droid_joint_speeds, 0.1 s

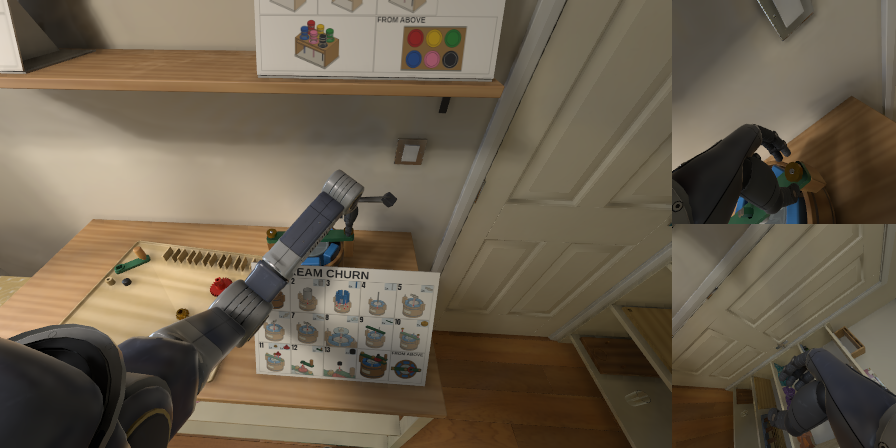R joints 100 75 -53 140 55 -94 36, 352 -400 1278, 26 -33 -91, 89 -29 36, 41, tips 15 19 125, 21 75 126, 4 74 125, -12 74 122, -27 77 110. L joints 9 49 -35 70 6 -81 35, 651 138 1063, 0 1 -100, -98 -20 0, 40, tips 15 -19 124, 24 -74 125, 6 -74 125, -10 -40 66, -21 -39 59. Torso joints 732. Base. Camera 112 21 1597, 69 20 -69, 28 -96 0

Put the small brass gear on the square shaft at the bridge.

[0.00, 0.00, 0.00, 0.00, 0.00, 0.00, 0.00, 0.57, 0.000, 0.000, 0.000, 0.000, 0.000, 0.000, 0.000, 0.000, 0.000, 0.000, 0.000, 0.000, 0.000, 0.000, 0.000, -0.03, 0.30, 0.12, 0.13, 0.11, -0.41, -0.10, 0.58, 0.000, 0.000, 0.000, 0.000, 0.000, 0.000, 0.000, 0.000, 0.000, 0.000, 0.000, 0.000, 0.000, 0.000, 0.000, 0.000, 0.000, 0.000, 0.00]
